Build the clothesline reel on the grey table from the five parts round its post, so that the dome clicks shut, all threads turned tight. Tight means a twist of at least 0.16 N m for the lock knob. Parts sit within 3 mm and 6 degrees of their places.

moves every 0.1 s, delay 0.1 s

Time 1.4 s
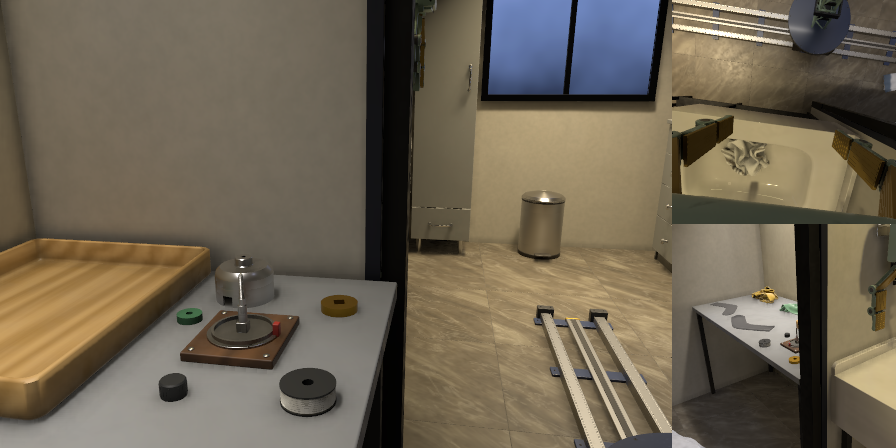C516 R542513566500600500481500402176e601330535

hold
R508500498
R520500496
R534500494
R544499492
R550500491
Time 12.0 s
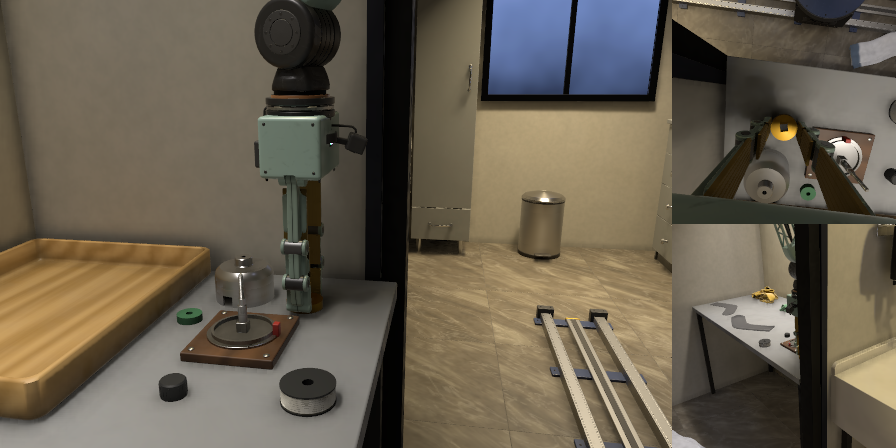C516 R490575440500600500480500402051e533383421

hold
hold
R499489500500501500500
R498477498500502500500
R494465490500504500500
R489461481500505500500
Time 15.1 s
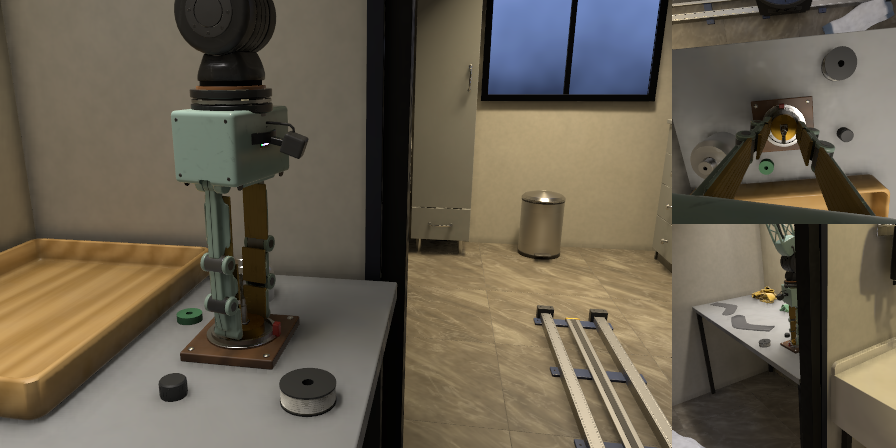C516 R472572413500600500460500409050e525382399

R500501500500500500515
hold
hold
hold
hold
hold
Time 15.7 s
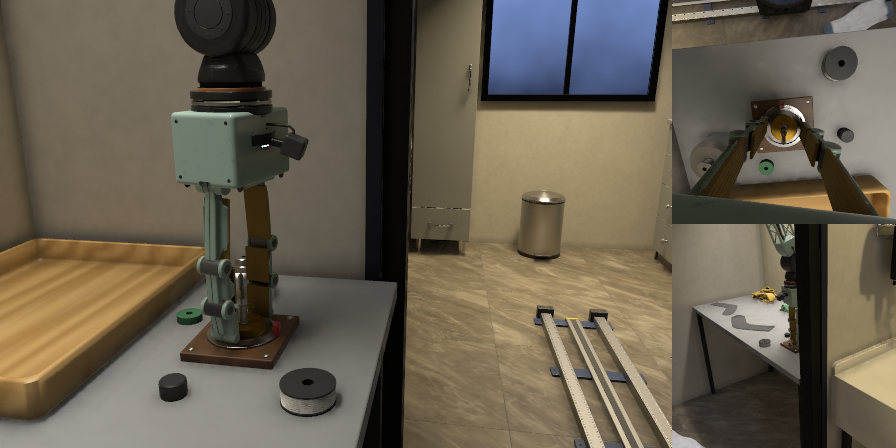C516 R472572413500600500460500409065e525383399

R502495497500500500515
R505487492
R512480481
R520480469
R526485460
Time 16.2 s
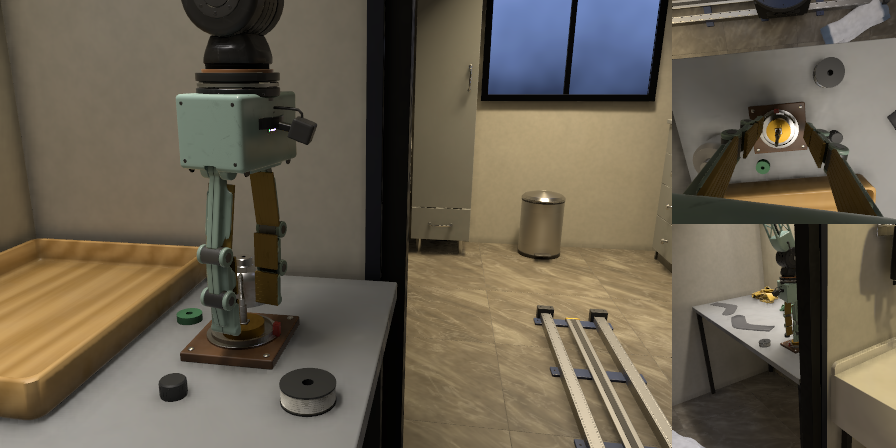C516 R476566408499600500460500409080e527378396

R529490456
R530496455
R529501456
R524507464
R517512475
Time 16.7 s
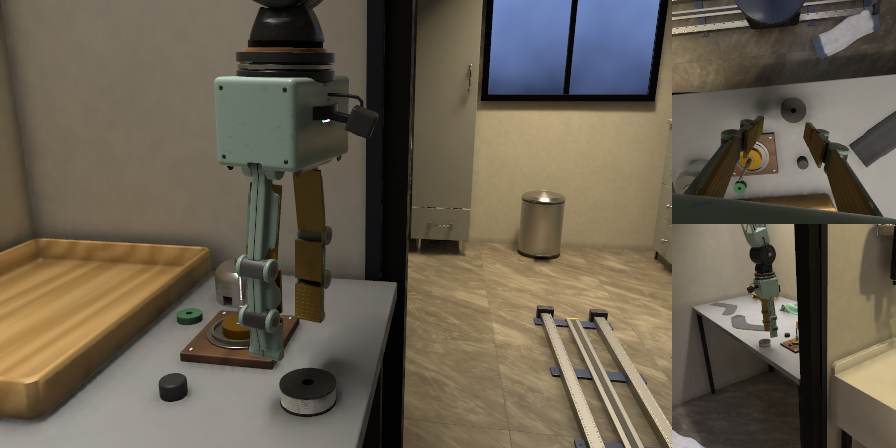C516 R490563385499600501459501409080e530368380

R509512487
R503506495
hold
hold
hold
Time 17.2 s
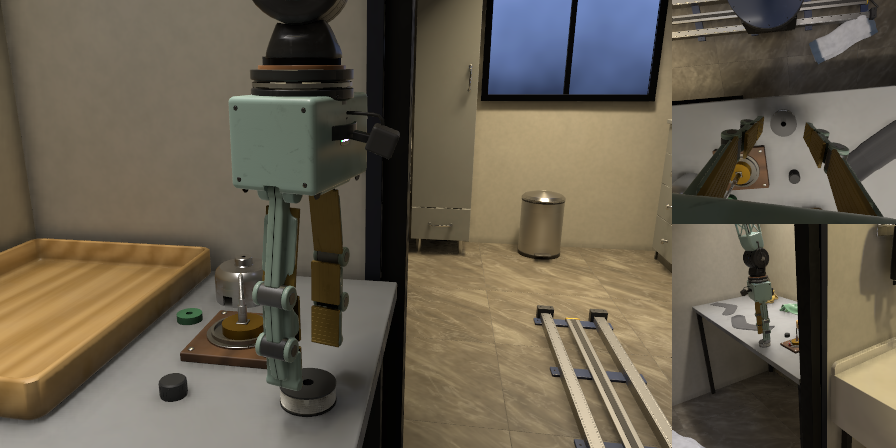C516 R494567380500600501460500409080e528369376

R500509500
R500518501
R500523501
R501519501
R501510500
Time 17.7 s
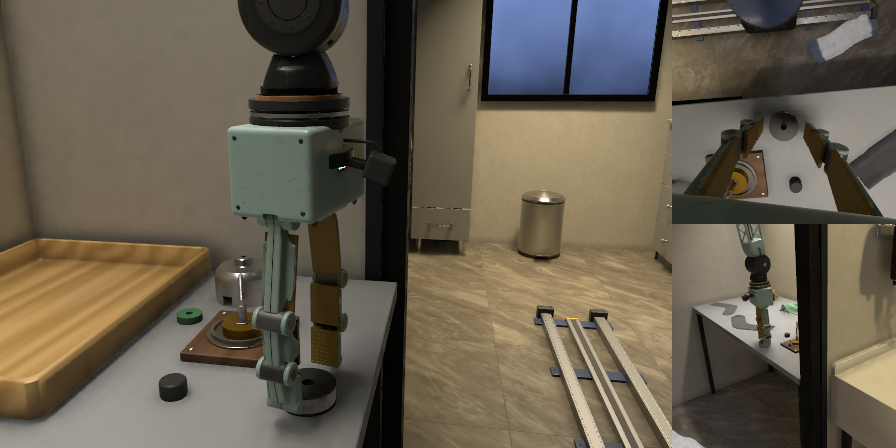C516 R493574380500600500460500409080e525375377

R500504500
hold
R500500500500500500467
hold
hold
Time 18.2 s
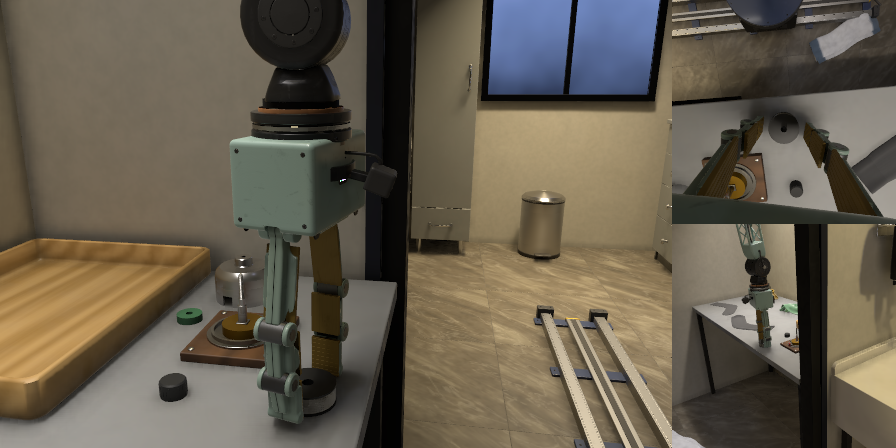C516 R494576380500600500460500409080e524377377

hold
hold
hold
hold
hold
R499488501
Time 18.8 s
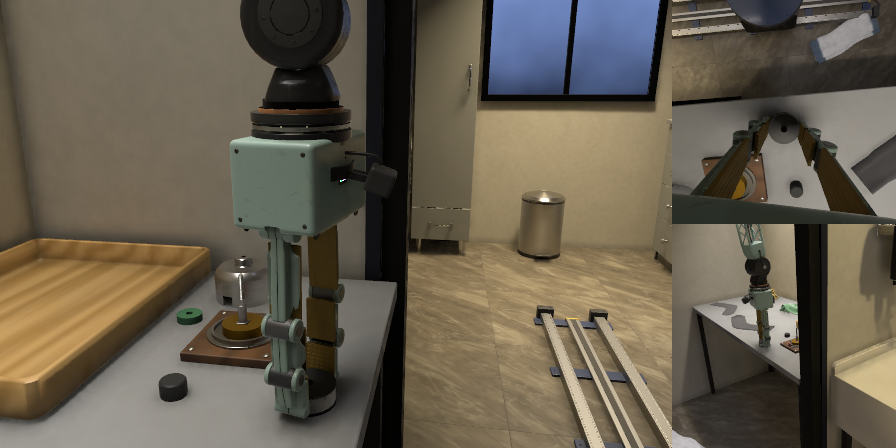C516 R494576380500600500460500409056e524377377

R497474504
R491463514
R484461525
R478463533
R475467537
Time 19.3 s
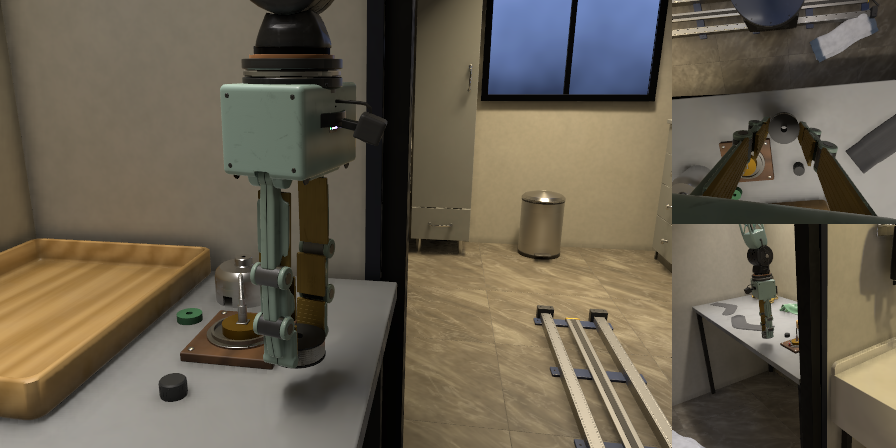C516 R490562386500600500460500408056e531367380

R472473541
R472478543
R473485541
R476494536501500501500
R484505524
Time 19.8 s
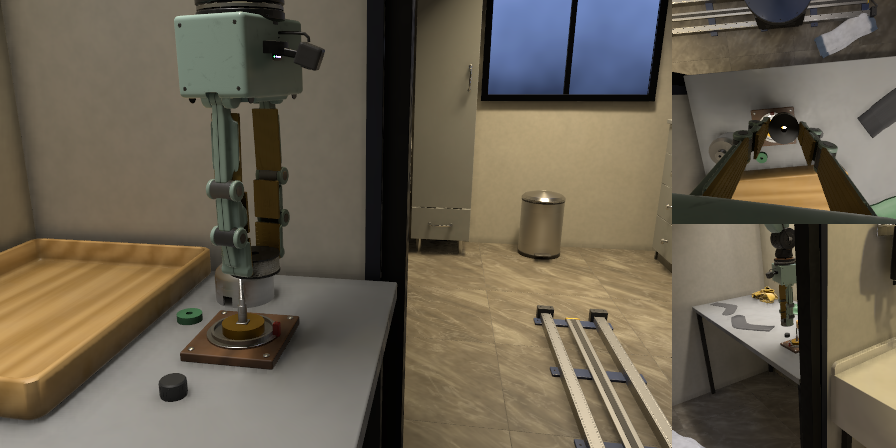C516 R476548406501600499460499409056e536363393

R492512512
R498510503
R500504500
hold
hold
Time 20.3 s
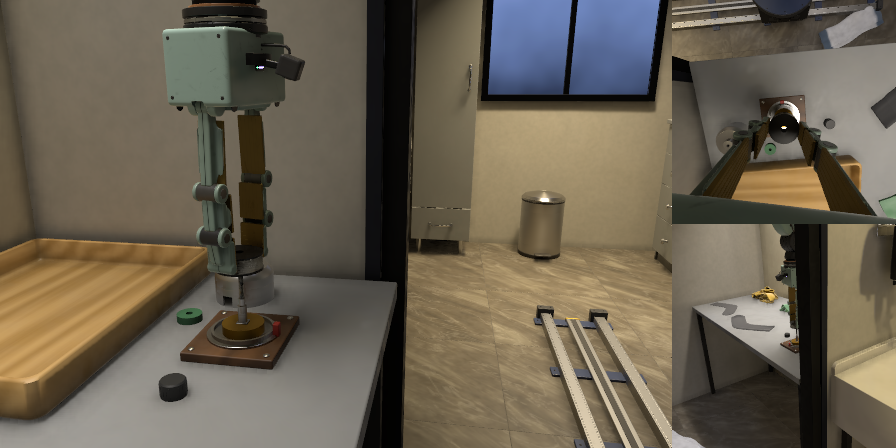C516 R472551413500600500460500408056e534368397

R500506500
R500512500
R500522501
R500526500
R500527500
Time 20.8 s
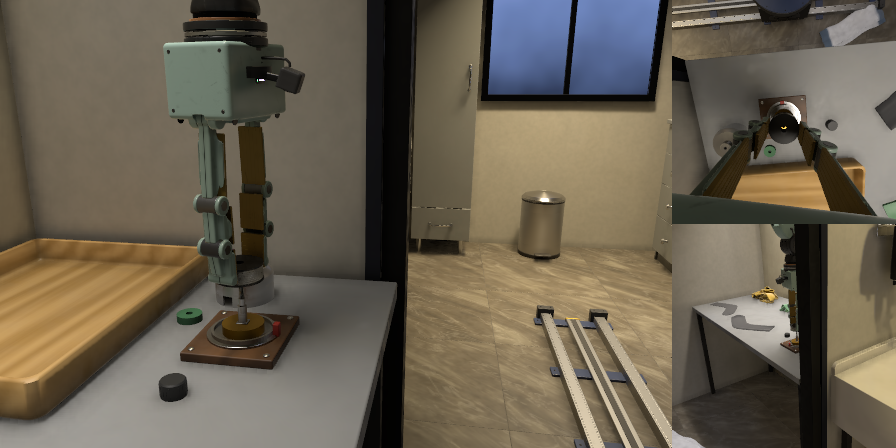C516 R472556413501600500460500408056e531371397

R500524500
R500520500
R500516500
R500509500
R500503500
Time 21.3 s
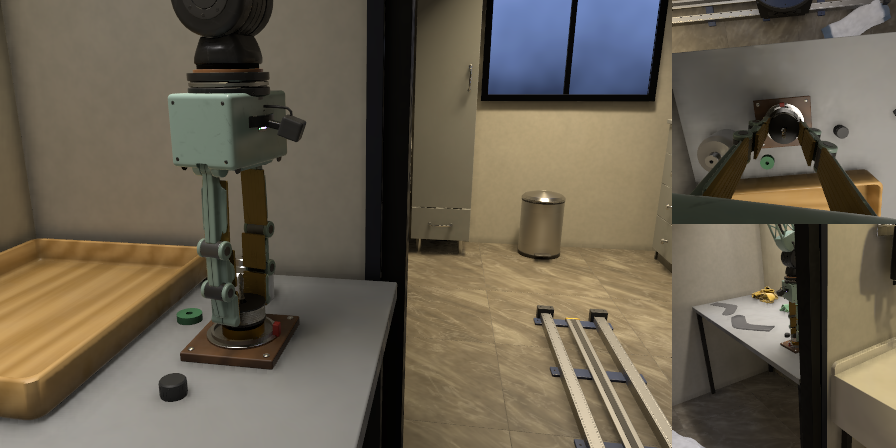C516 R472568413501600500460500408056e526380399

hold
hold
R500501500500500500516
hold
hold
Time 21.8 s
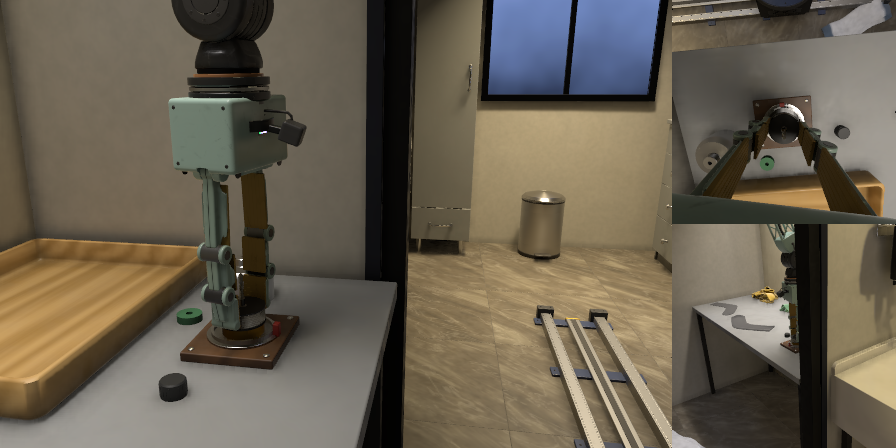C516 R472569413500600500460500408056e526380399

hold
hold
hold
R499495501500498500500
R497486503500495500500
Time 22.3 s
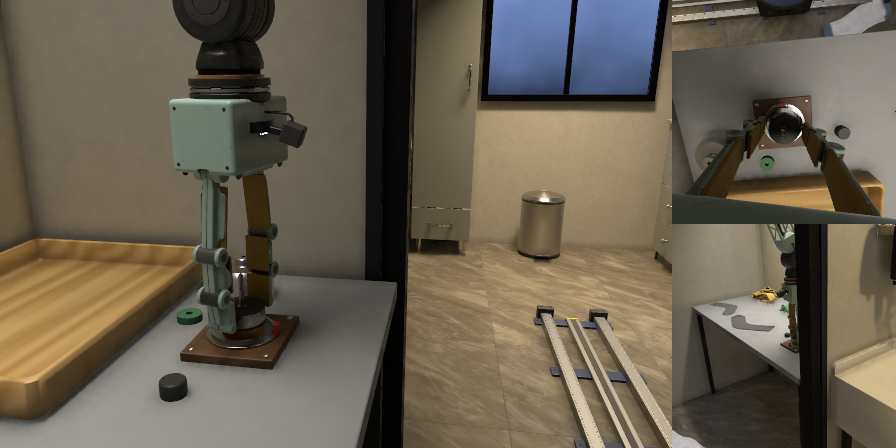C516 R472569413500600500460500408073e526380399

R491477507500493500500
R483471513500492500500
R474471519500491500482
R469476523500491499500
R468490524500492499500
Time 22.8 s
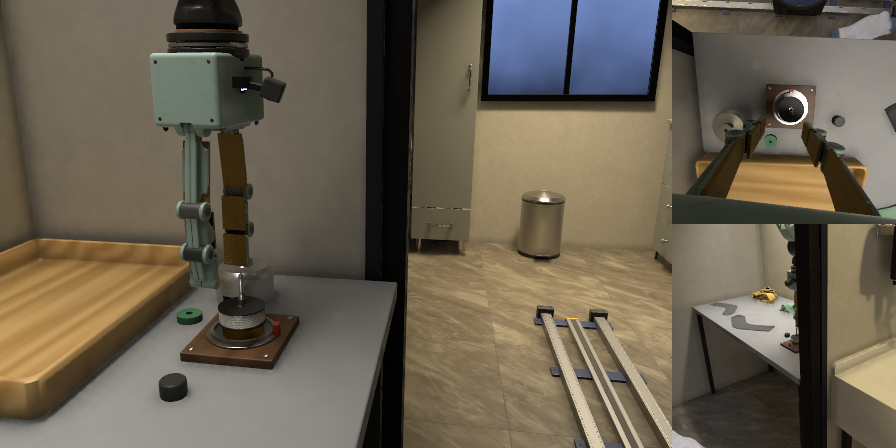C516 R464556420500600500473500404070e529375400

R470505523500492500500
R477520518500492501500
R484533512500492501500
R491536507501492502500
R496530504501492502500
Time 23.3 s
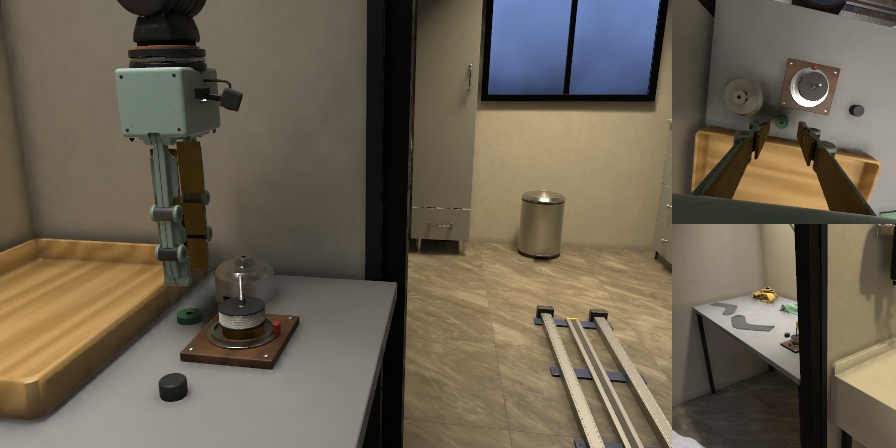C516 R451563429502600499488499401055e524387406

R499517501501493502500
R499508500
hold
hold
hold
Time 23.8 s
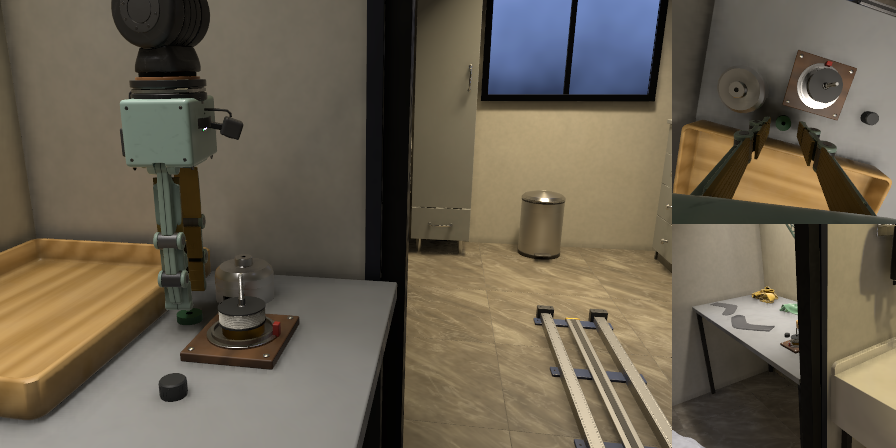C516 R451569429500600500496500400055e521394407

R501508501
R501515501
R501519501
R500515501
R500508501
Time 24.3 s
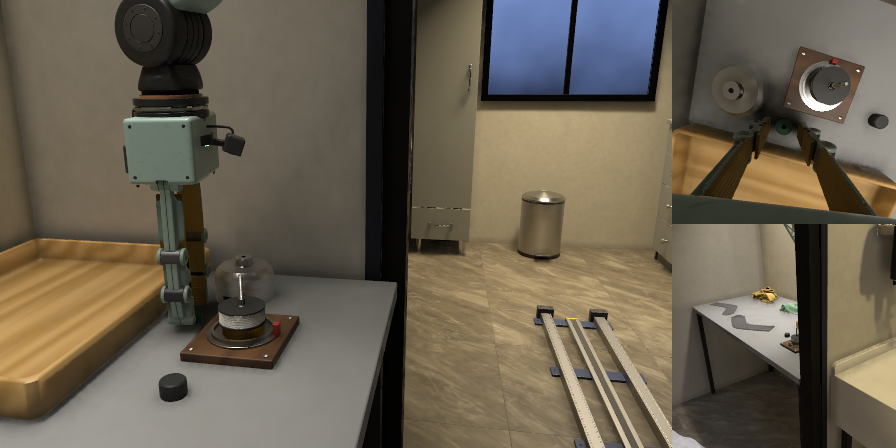C516 R451575430501600500495500400055e520397407

hold
hold
R500499499500500501468
hold
R500500500500500500500
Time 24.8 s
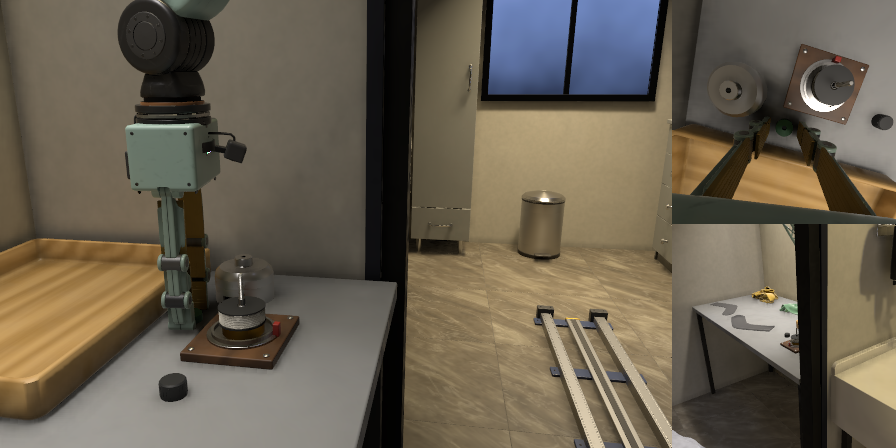C516 R451577430500600500495500400055e520398408

hold
hold
hold
hold
hold
R501490499
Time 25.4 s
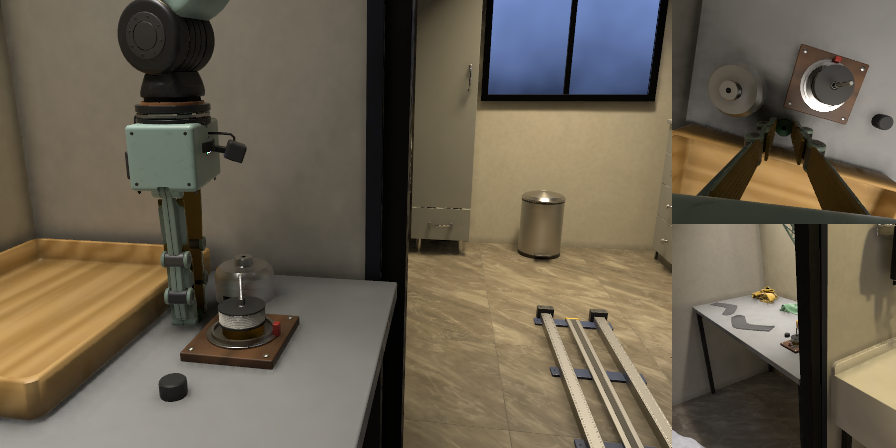C516 R451577430500600500495500400031e520398408

R503480498
R509468493
R516464488
R522463483
R526464480
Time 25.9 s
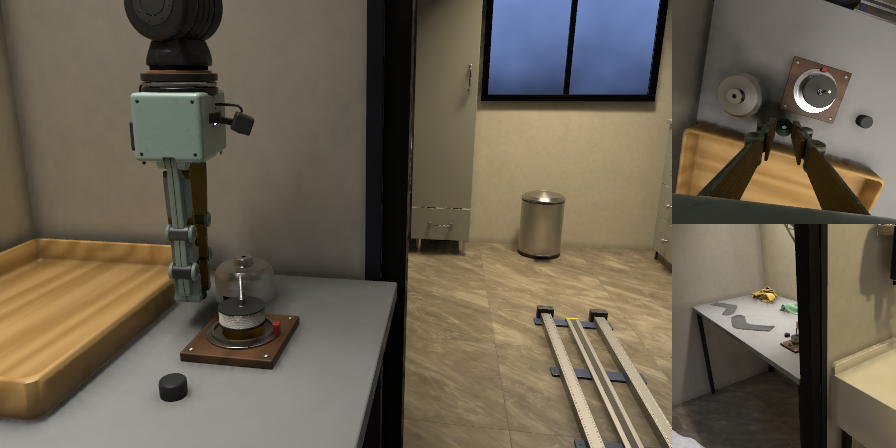C516 R455566427499600500495500400030e524387405

R528469477
R529473476
R526482479
R521492483
R513503490
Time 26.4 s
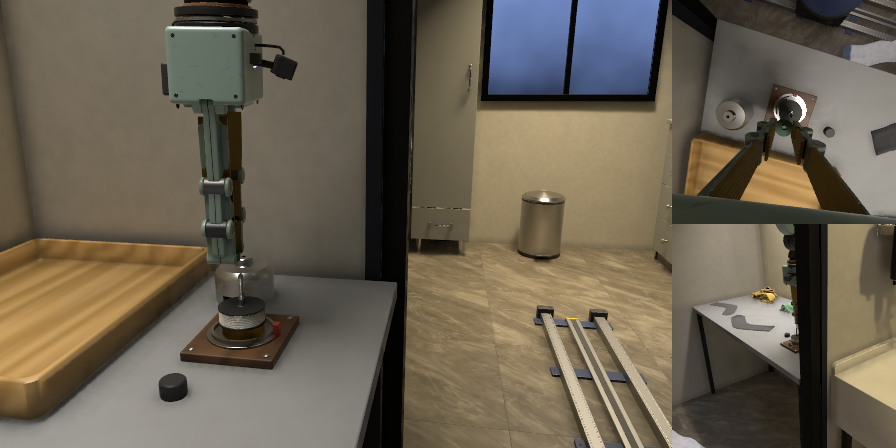C516 R467551417498600501495501400030e534368397

R506510495
R501509499
hold
hold
hold
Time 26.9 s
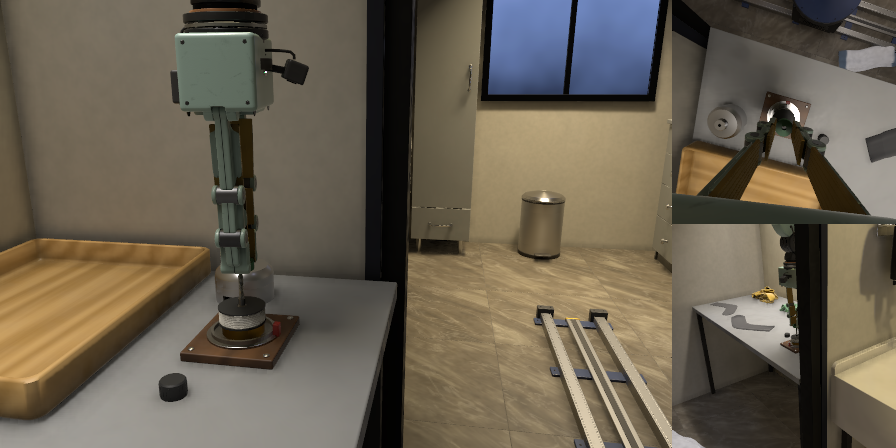C516 R472552413500600500495500400030e533368397

hold
R500506500
R500512501
R500520501
R500523500
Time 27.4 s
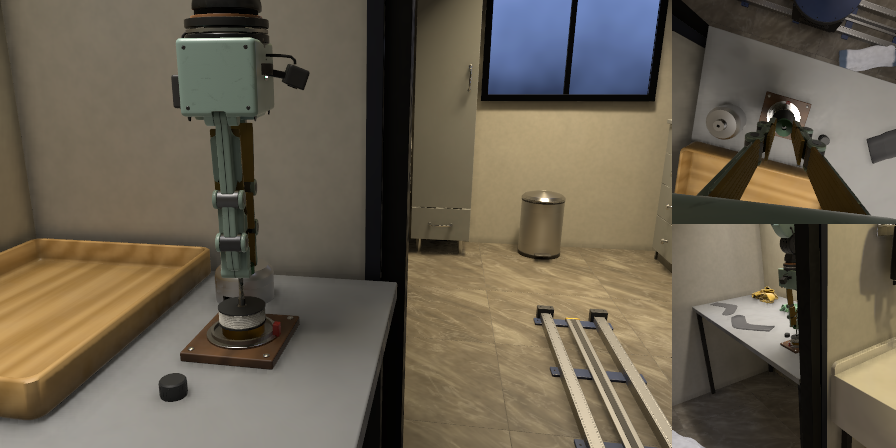C516 R472555413500600500495500400030e532370397

R500523500
R500518500
R501509500
hold
R500501500
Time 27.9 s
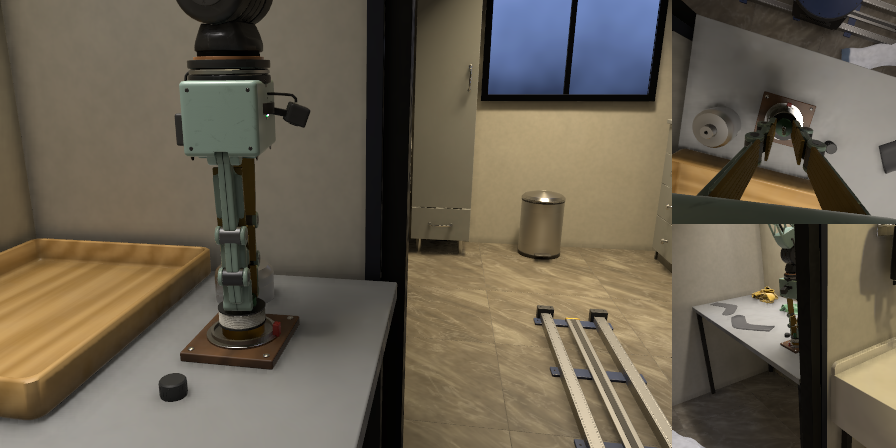C516 R472564413500600500495500400031e528377398

hold
R500501500500500500516
hold
hold
hold
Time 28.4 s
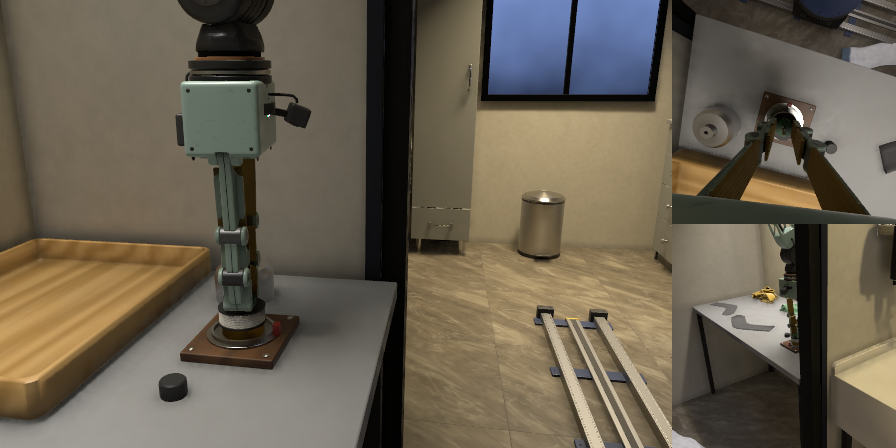C516 R472564413500600500495500400034e528377398

hold
hold
R500498500
R500488500
R500477501
R499467504
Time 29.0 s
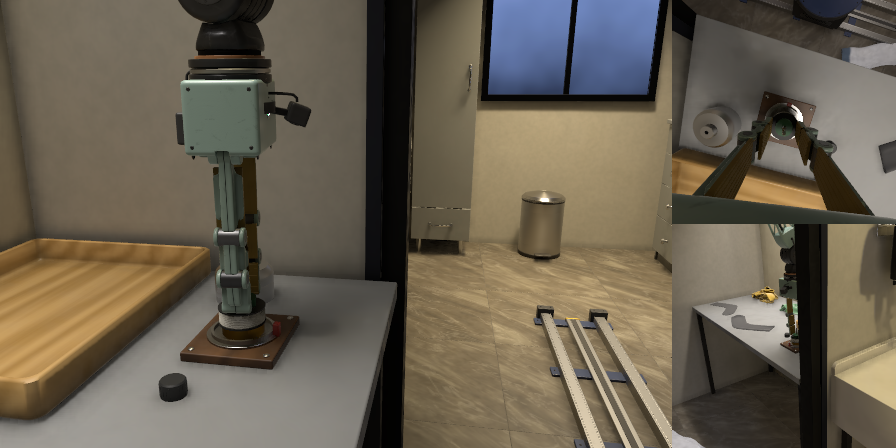C516 R472563413500600500495500400047e529376398

R498465511
R496472526
R494482541
R492495550500499499500
R492503552
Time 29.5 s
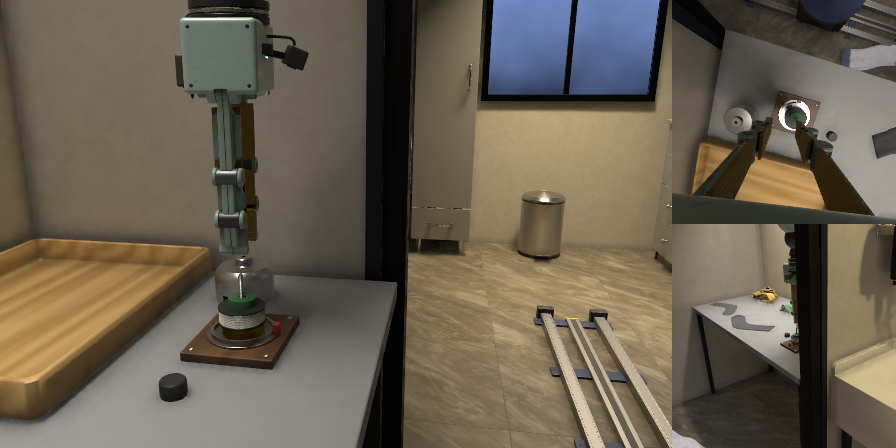C516 R470548423499600500496500400047e536367402

R492512551
R493517547
R496520535
R497518521501499501500
R498512509
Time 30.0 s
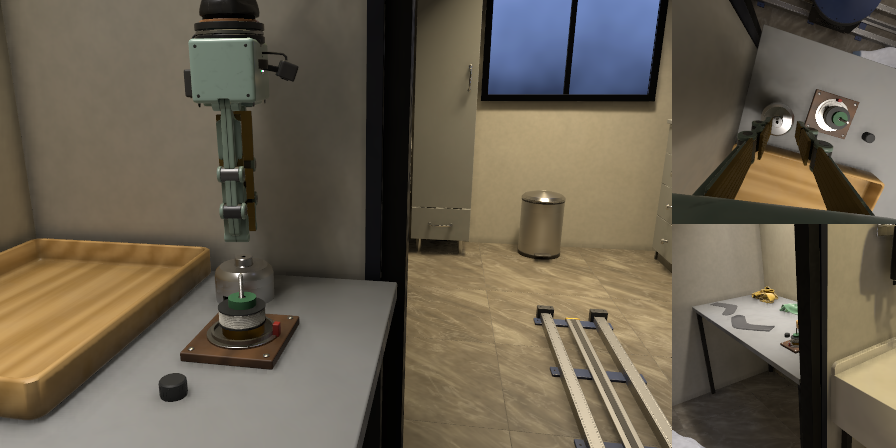C516 R467553447501600499496499400047e535377418

hold
hold
hold
R501509500
R501516500
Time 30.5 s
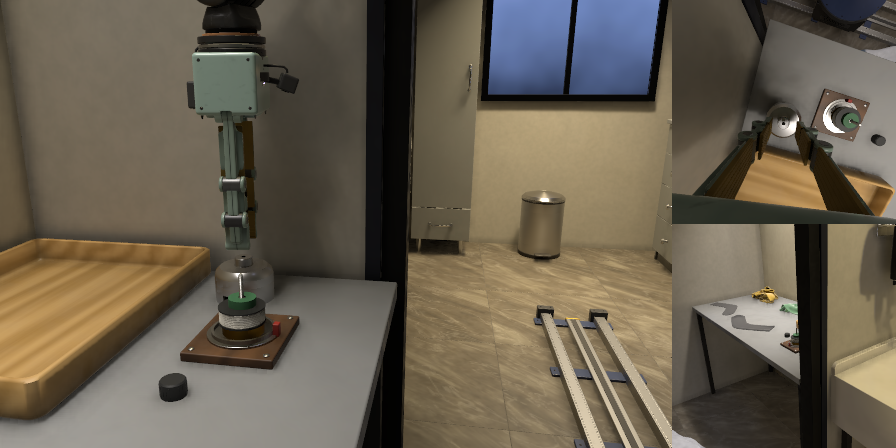C516 R467556450500600499497499400047e534380420

R500520500
R500517500
R501509500
R500504500
R500500500
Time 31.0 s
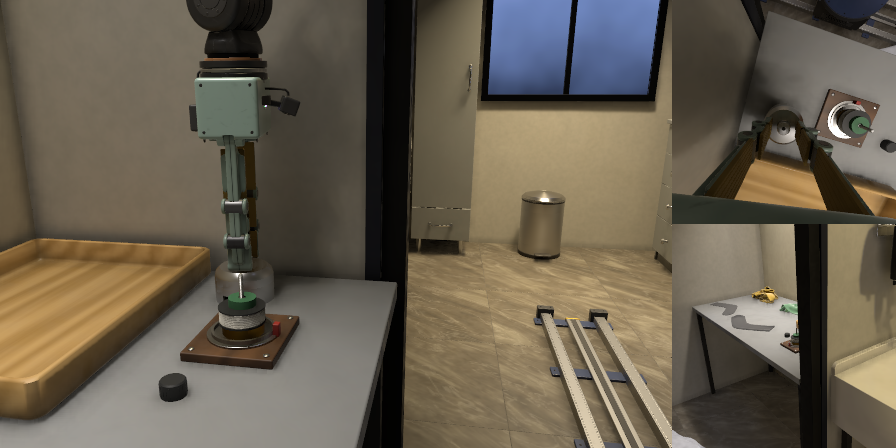C516 R467564450500600500497500400047e531385421

R500500500500500500467
hold
hold
hold
hold
